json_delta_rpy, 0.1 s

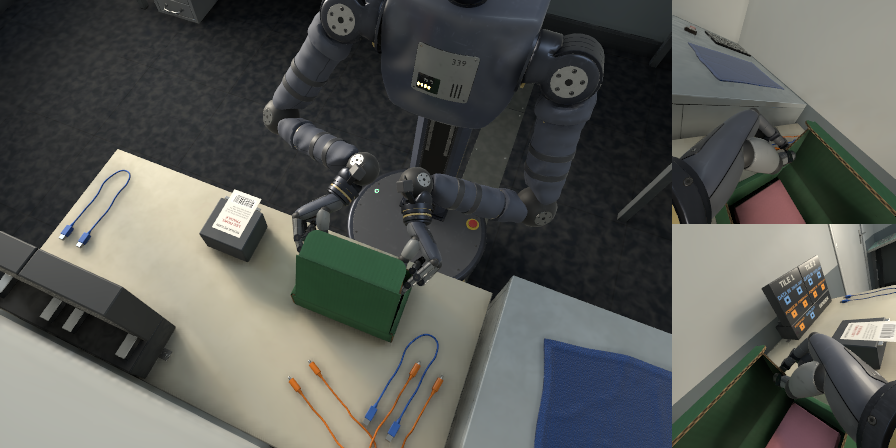R 514 -149 160, 88 28 -38, 35 -93 11, 0, tips 18 41 124, 16 55 125, 7 45 63, -10 42 56, -22 41 51. L 504 62 158, 89 -23 -39, -29 -95 -11, 0, tips 18 -39 125, 17 -52 126, 7 -45 63, -10 -43 56, -22 -42 51. Base. Camera 837 98 1082, -40 -21 -89, -40 91 -4

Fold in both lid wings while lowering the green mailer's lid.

{"right": {"position": {"x": -8.5, "y": -1.5, "z": -9.9}, "rotation": {"roll": -2.5, "pitch": -2.7, "yaw": 0.9}, "thumb": {"thumb_x": -0.7, "thumb_y": -1.0, "thumb_z": -0.6}, "ring": {"ring_x": -0.2, "ring_y": 1.2, "ring_z": -0.1}}, "left": {"position": {"x": -8.4, "y": 0.9, "z": -9.8}, "rotation": {"roll": 2.5, "pitch": -2.6, "yaw": -1.1}}}
